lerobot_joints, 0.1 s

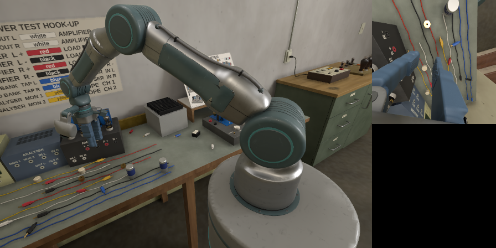R joints -14 52 71 4 58 -25, 686 180 156, -3 6 -100, -60 80 7, 33. Torso joints 253. Base. Camera -69 385 589, 61 -63 -49, -74 -67 -7
{"j1.pos": -14.1, "j2.pos": 52.3, "j3.pos": 70.8, "j4.pos": 4.2, "j5.pos": 57.9, "j6.pos": -25.3, "grip.pos": 37, "t1.pos": 253.3, "forward.pos": 0.0, "left.pos": 0.0, "turn_left.pos": 0.0}

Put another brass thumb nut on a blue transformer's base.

{"j1.pos": -16.2, "j2.pos": 55.4, "j3.pos": 67.6, "j4.pos": 3.1, "j5.pos": 57.2, "j6.pos": -14.5, "grip.pos": 45, "t1.pos": 253.2, "forward.pos": 0.0, "left.pos": 0.0, "turn_left.pos": 0.0}
